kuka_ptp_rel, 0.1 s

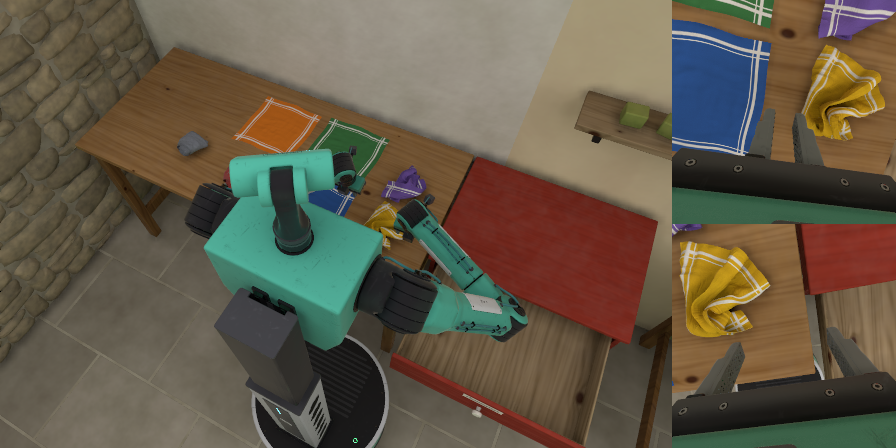R joints 33 36 -61 119 33 -94 65, 471 -141 983, 25 0 -97, 0 -100 0, 91. L joints 26 22 -44 109 24 -100 49, 535 118 991, 26 -1 -97, 1 -100 1, 20. Torso joints 851. Base. Camera -332 -339 2385, 44 27 -85, 47 -88 -4

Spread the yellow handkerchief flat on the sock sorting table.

R: PTP_REL {A1 0.06, A2 -0.06, A3 0.01, A4 0.01, A5 0.04, A6 -0.09, A7 0.03}
L: PTP_REL {A1 0.06, A2 -0.01, A3 -0.03, A4 0.02, A5 0.04, A6 -0.06, A7 0.05}
SET_torso({t1 -4.1})
